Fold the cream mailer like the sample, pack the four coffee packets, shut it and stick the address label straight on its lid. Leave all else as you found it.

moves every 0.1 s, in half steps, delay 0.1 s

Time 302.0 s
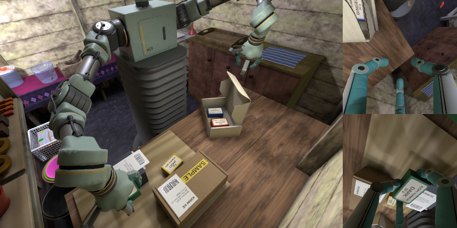C544 R461623291509599507440500580056t500496645i544525646m454526646e417574346 L585601434504595531445476580057t500537647i531482646m468482646e593520482

hold
R532494536500508500500
R565494571500514500500t500506497i488492498m513494499
R593494602500522500500
R601494614500524500500
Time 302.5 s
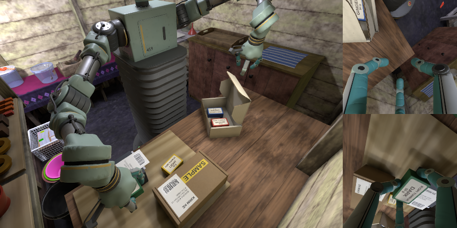C544 R466623297509599507443500582056t500495645i545524646m454526646e416576347 L585601434504595531445476580057t500537647i531482646m468482646e593520482

R603494615499524498500
R603496615501524498500
R604496613501524498500
R603496614502524499500
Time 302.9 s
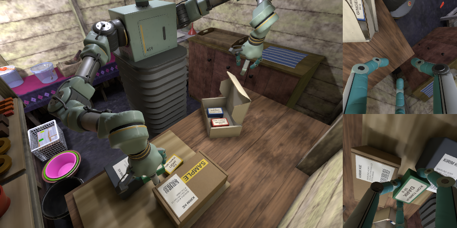C544 R482623314511599505455500589056t500495645i545524646m454527646e417577347 L585601434504595531445476580057t500537647i531482646m468482646e593520482

R603494614502524499500t500506497i487495499m512492499
R603494615502524499500
R603494614502524499500
R601496614500524500500
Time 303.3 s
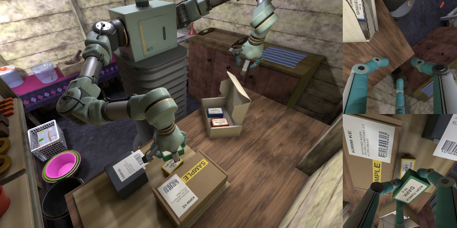C544 R499622332511599504467500594056t500495645i544525646m454526646e426577347 L585601434504595531445476580057t500537647i531482646m468482646e593520482

R595496618500524500500
R588498622500522500500
R578498629502520499500
R571500633502518499500
